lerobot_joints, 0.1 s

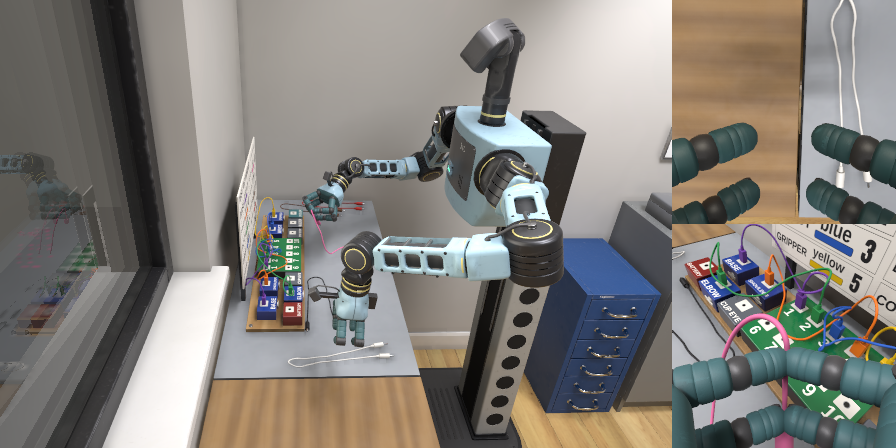R joints -4 41 -10 116 -108 45 -131, 494 -152 143, 57 68 -47, 79 -62 6, 0, tips 19 -4 109, 19 7 109, -19 6 107, -19 -6 107. L joints 107 81 -121 112 -97 69 -58, 434 379 135, 12 0 -99, 0 -100 0, 27, tips 19 22 109, 19 -21 109, -19 -22 109, -19 21 109. Torso joints 739. Base. Camera 524 1173 854, -7 -87 -48, -100 6 4
{"right_j1.pos": -3.9, "right_j2.pos": 41.0, "right_j3.pos": -10.2, "right_j4.pos": 116.5, "right_j5.pos": -107.7, "right_j6.pos": 44.8, "right_j7.pos": -130.8, "right_grip.pos": 0, "right_thumb_x.pos": 18.6, "right_thumb_y.pos": -3.8, "right_thumb_z.pos": 108.8, "right_index_x.pos": 18.6, "right_index_y.pos": 6.6, "right_index_z.pos": 108.9, "right_middle_x.pos": -18.6, "right_middle_y.pos": 5.8, "right_middle_z.pos": 107.1, "right_ring_x.pos": -18.6, "right_ring_y.pos": -5.7, "right_ring_z.pos": 107.1, "left_j1.pos": 106.8, "left_j2.pos": 81.0, "left_j3.pos": -121.3, "left_j4.pos": 111.7, "left_j5.pos": -96.8, "left_j6.pos": 69.4, "left_j7.pos": -58.4, "left_grip.pos": 24, "left_thumb_x.pos": 18.5, "left_thumb_y.pos": 21.6, "left_thumb_z.pos": 109.4, "left_index_x.pos": 18.6, "left_index_y.pos": -21.4, "left_index_z.pos": 109.2, "left_middle_x.pos": -18.6, "left_middle_y.pos": -21.6, "left_middle_z.pos": 108.8, "left_ring_x.pos": -18.6, "left_ring_y.pos": 20.9, "left_ring_z.pos": 109.0, "t1.pos": 739.4, "forward.pos": 0.0, "left.pos": 0.0, "turn_left.pos": 0.0}

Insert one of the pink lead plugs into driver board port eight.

{"right_j1.pos": -8.6, "right_j2.pos": 31.7, "right_j3.pos": -10.2, "right_j4.pos": 115.3, "right_j5.pos": -110.3, "right_j6.pos": 29.0, "right_j7.pos": -136.5, "right_grip.pos": 0, "right_thumb_x.pos": 18.6, "right_thumb_y.pos": 8.4, "right_thumb_z.pos": 97.5, "right_index_x.pos": 18.6, "right_index_y.pos": -12.2, "right_index_z.pos": 90.0, "right_middle_x.pos": -18.6, "right_middle_y.pos": -9.1, "right_middle_z.pos": 92.1, "right_ring_x.pos": -18.6, "right_ring_y.pos": 9.2, "right_ring_z.pos": 92.1, "left_j1.pos": 106.8, "left_j2.pos": 81.0, "left_j3.pos": -121.3, "left_j4.pos": 111.7, "left_j5.pos": -96.8, "left_j6.pos": 69.4, "left_j7.pos": -58.4, "left_grip.pos": 24, "left_thumb_x.pos": 18.5, "left_thumb_y.pos": 22.3, "left_thumb_z.pos": 109.1, "left_index_x.pos": 18.6, "left_index_y.pos": -21.4, "left_index_z.pos": 109.3, "left_middle_x.pos": -18.6, "left_middle_y.pos": -22.1, "left_middle_z.pos": 108.9, "left_ring_x.pos": -18.6, "left_ring_y.pos": 20.9, "left_ring_z.pos": 109.0, "t1.pos": 739.4, "forward.pos": 0.0, "left.pos": 0.0, "turn_left.pos": 0.0}
